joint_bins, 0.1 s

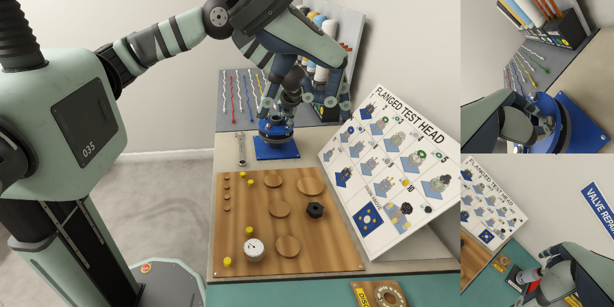R joints 150 21 64 95 71 -20 -18, 509 -105 427, -1 0 -100, 100 1 -1, 61, tips 13 -11 103, 13 89 104, 5 37 62, -9 34 56. L joints 114 11 9 72 59 -28 57, 540 408 122, 0 0 -100, 18 -98 0, 7, tips 13 -26 105, 13 -52 105, 6 -38 53, -9 -36 47. Torso joints 739. Base. Camera 464 -390 573, -14 79 -59, 99 13 -6

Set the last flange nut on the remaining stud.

128 128 128 128 128 128 128 192 128 128 128 128 128 128 128 128 128 128 128 128 140 135 125 154 110 157 110 0 128 128 128 128 128 128 128 128 128 128 128 128 128 128 128 128
